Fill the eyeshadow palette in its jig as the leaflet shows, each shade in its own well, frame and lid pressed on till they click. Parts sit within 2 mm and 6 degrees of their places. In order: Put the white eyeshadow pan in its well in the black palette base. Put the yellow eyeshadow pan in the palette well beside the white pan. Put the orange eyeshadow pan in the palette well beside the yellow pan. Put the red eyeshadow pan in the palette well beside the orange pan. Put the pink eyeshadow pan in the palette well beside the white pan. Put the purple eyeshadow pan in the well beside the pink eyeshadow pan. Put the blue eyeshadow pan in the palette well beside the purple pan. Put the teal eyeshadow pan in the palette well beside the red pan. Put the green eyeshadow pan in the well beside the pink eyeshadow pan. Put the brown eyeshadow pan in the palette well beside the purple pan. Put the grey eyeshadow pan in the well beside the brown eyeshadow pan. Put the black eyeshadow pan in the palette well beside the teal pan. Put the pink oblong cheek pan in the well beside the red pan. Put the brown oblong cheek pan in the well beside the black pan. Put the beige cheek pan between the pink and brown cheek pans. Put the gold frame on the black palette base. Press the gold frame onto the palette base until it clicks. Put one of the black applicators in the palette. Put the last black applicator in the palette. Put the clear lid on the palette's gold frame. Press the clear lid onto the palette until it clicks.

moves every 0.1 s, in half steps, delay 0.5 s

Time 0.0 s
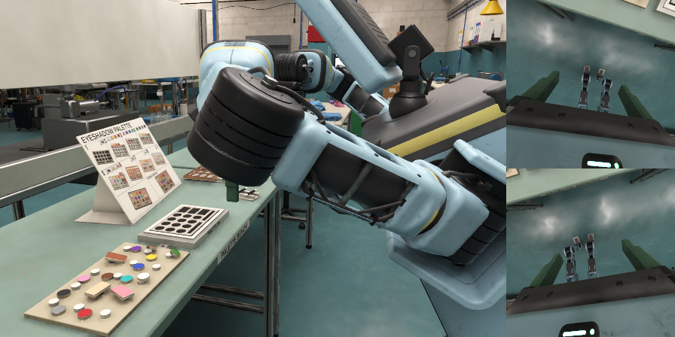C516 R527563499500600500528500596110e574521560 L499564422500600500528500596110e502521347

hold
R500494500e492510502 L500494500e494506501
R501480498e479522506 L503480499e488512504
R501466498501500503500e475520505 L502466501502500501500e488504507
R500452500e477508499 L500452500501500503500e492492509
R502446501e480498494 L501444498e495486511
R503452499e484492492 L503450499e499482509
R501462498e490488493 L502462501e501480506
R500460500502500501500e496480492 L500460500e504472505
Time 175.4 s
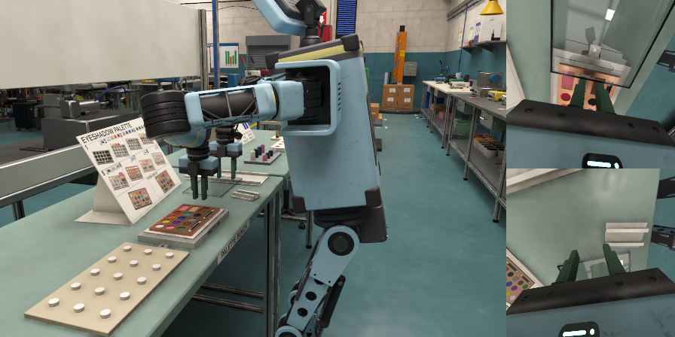C516 R477606582500600499595500470045e497531653 L461607528500600503596501471018e460532450

R467498408 L477500430
R467500408 L476502431
R468504411 L476506431
R470508415 L480510436
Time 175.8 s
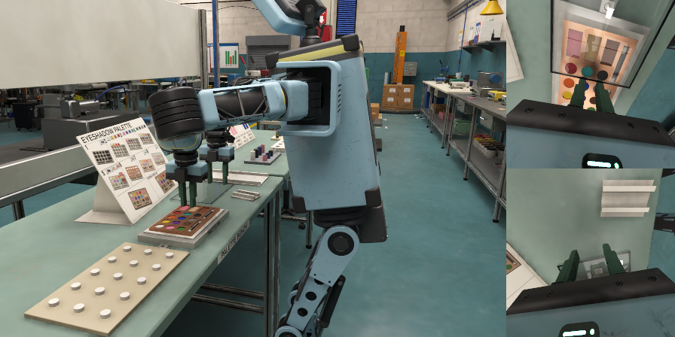C516 R471606565500600498596499470045e490533636 L455607511500600503596501471019e470530436

R478514435 L486516457
R486520459 L494522479
R493514478 L501516498
hold
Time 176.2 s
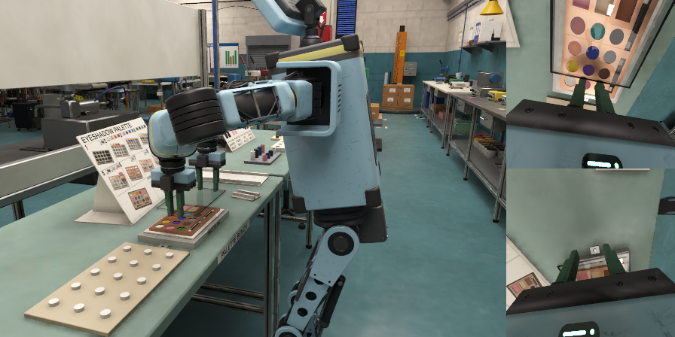C516 R465606548500600498596499471045e487536619 L449607494500600503596501471019e481530425

hold
hold
hold
hold
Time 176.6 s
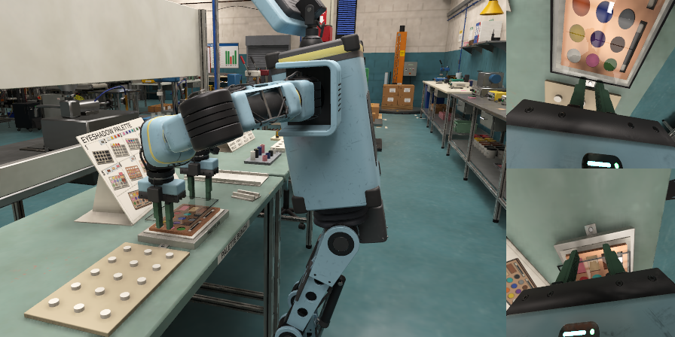C516 R461610538500600498596499471045e487539610 L445611484500600503596501471019e485530422

hold
R501502491 L508502513
R506506492 L511506517502502497500
R508508491 L514508519
R507506490 L512508518
R503502488 L511504517
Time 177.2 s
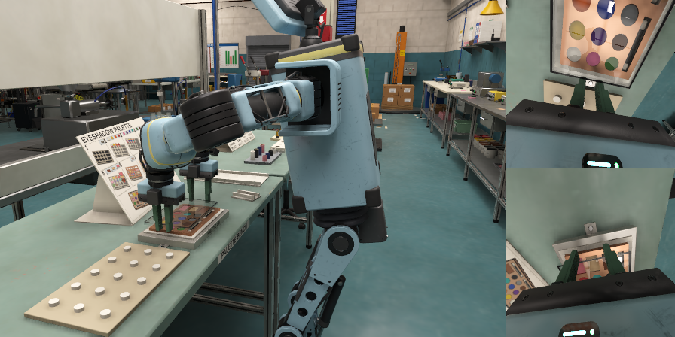C516 R461610537500600498596499471045e487539610 L445611484500600503596501471019e485530422

hold
R499496487
hold
hold
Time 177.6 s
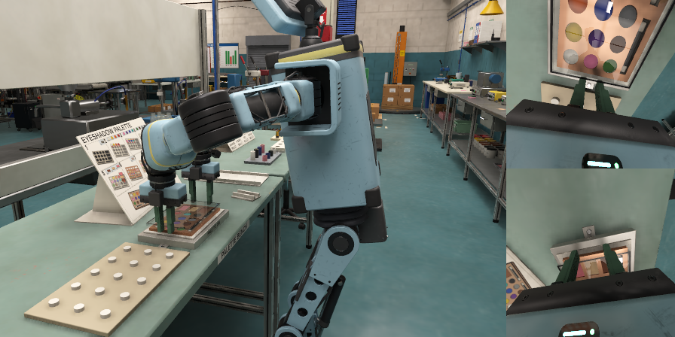C516 R463612538500600498595499470045e487540611 L447613485500600502596500471019e484531423

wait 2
R497498486494502501500 L504500515
R499500487 L503502517
R499502487 L503504517
R499502487 L504504515
R497502486 L504504515
R497502486 L504504515
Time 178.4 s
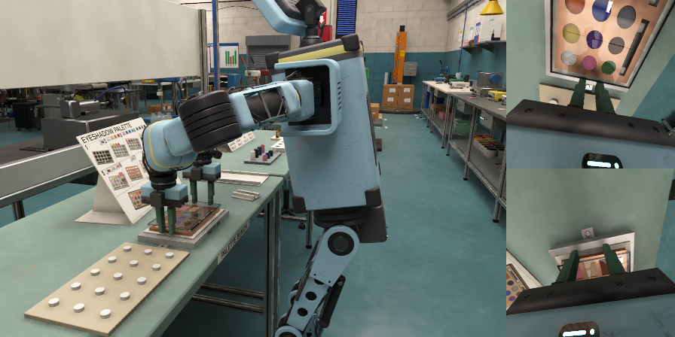C516 R464613538500600498595499470045e487540611 L447614485501600502596500471019e484531423

hold
L504500515505500496500
R497498486
hold
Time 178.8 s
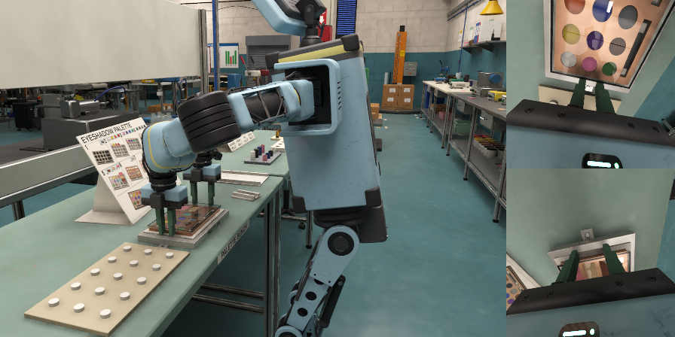C516 R464614538501600498595499469045e487541611 L447615485501600502596500470019e484531423

hold
hold
hold
R500496493 L503498509
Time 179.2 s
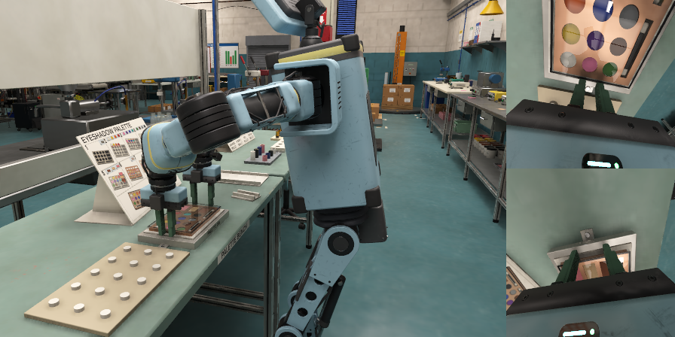C516 R464615538501600498595499469045e487541611 L447615485502600502596499471019e483531424

R502496497 L502498504
R502496504 L499498497
R504494508 L497494493
R502486508 L497486493
R502474508 L500476500
R506464523 L506476516e496488502
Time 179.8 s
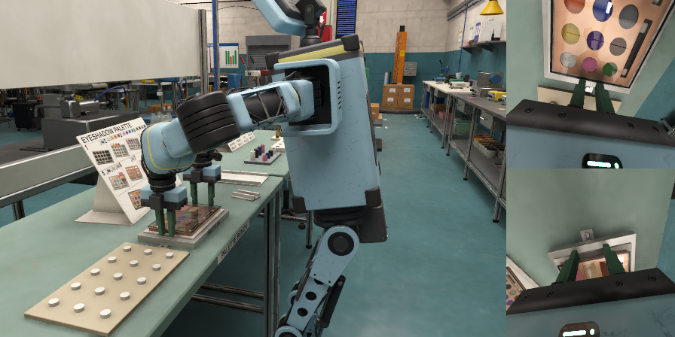C516 R464614538500600497595499469044e487541612 L447615485502600503595499470019e483531423

R515460546 L511482534499500502500e482490512
R524460576 L515490553e468496522
R531464598 L520496564497500501500
R530468599e521468598 L520496567496500502500
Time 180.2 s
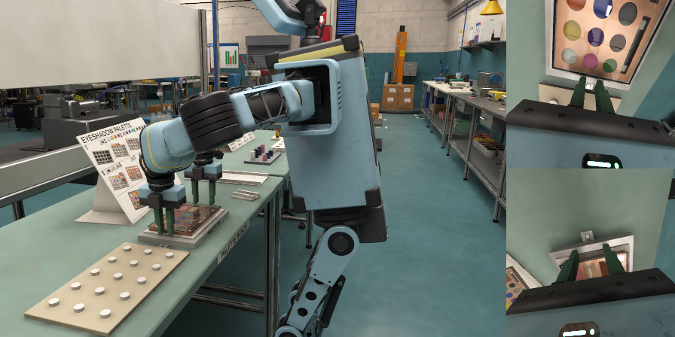C516 R465610540500600496595499469044e487539614 L447612485502600504596499470018e485531422

R529474589 L520500567
R523482566 L522504565499500502500
R514490543 L519508561499500502500
R507494522 L515512546
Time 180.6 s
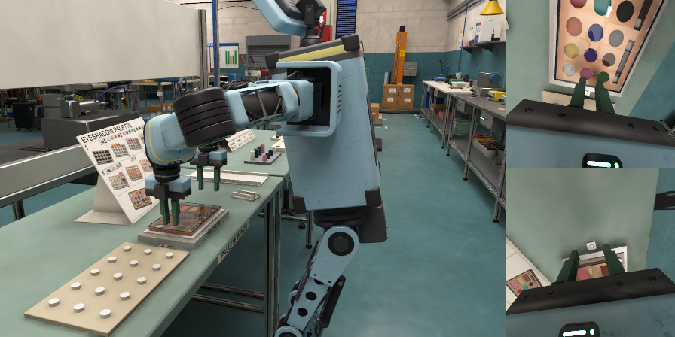C516 R469603555499600496595500469044e488533631 L450610494501600503596500470018e479530427

R503498507501500498500 L508516527
L504512512500500500500
hold
hold
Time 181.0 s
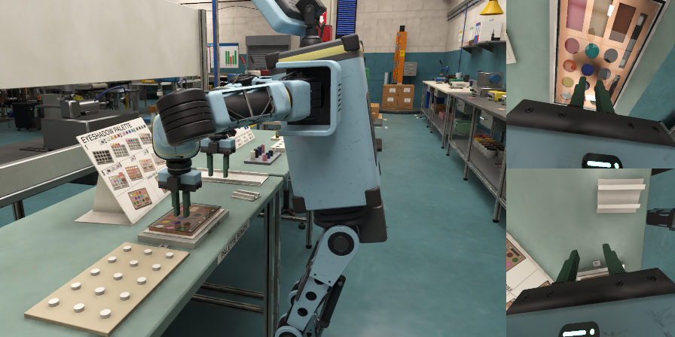C516 R474598570499600496595500469044e493529646 L454610508500600501596501471018e469531436

hold
L500504500
L500508500
L500514500
